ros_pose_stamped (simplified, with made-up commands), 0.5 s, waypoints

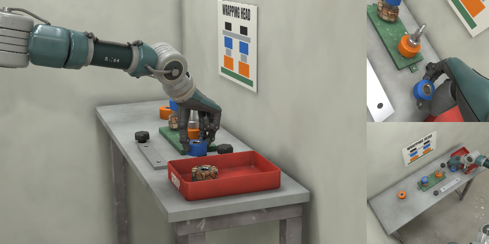R 451 -537 51, -1 0 -100, 99 17 -1, 39, tips 16 18 124, 24 71 126, 6 72 125, -10 40 62, -21 40 56. Base. Camera -349 -1557 455, 58 77 -26, 79 -61 -3
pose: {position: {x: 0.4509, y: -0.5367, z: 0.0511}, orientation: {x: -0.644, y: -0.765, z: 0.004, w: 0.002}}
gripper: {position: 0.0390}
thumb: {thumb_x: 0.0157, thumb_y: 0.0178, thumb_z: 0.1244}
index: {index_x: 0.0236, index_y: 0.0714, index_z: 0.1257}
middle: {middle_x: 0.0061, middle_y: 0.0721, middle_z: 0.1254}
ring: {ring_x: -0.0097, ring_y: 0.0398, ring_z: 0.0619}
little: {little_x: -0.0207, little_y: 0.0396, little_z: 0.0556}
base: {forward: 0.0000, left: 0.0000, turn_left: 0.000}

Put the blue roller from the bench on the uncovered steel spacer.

pose: {position: {x: 0.4927, y: -0.4773, z: 0.1466}, orientation: {x: -0.644, y: -0.765, z: 0.004, w: 0.003}}
gripper: {position: 0.0237}
thumb: {thumb_x: 0.0163, thumb_y: 0.0358, thumb_z: 0.1214}
index: {index_x: 0.0226, index_y: 0.0623, index_z: 0.1238}
middle: {middle_x: 0.0061, middle_y: 0.0631, middle_z: 0.1235}
ring: {ring_x: -0.0096, ring_y: 0.0407, ring_z: 0.0573}
little: {little_x: -0.0210, little_y: 0.0404, little_z: 0.0525}
